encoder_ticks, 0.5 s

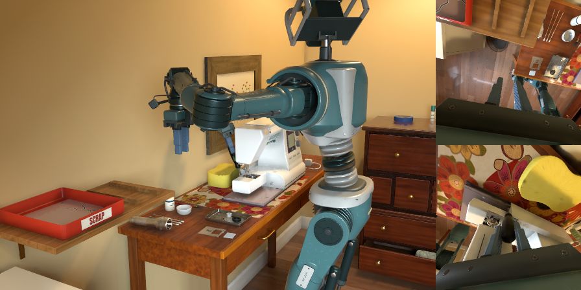R joints 81 35 -93 63 -92 98 167, 518 -300 948, -29 -15 -95, 65 -75 -8, 25. L joints 91 77 -79 123 96 -99 46, 358 328 1095, 1 0 -100, 1 -100 0, 24. Torso joints 470. Base. Camera -365 1397 1382, 48 -85 -21, -87 -49 -2
2968,2450,988,2770,996,3165,3947,25,3081,2927,1149,3443,3146,917,2575,24,470,0,0,2048

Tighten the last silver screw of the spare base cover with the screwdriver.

2970,2455,988,2780,994,3166,3432,0,3081,2927,1149,3443,3146,917,2575,25,470,0,0,2048
